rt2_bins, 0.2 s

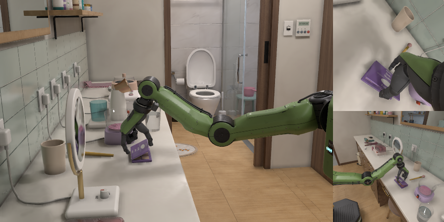R 676 -313 38, -29 -20 -94, 96 2 -30, 48, tips 15 4 125, 15 89 125, 6 44 65, -10 42 57. Camera 676 952 482, -8 -97 -24, -100 8 -2

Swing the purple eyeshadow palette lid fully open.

0 127 129 129 117 102 132 127 128 129 128 128 127 128 128 127 131 128 128 131
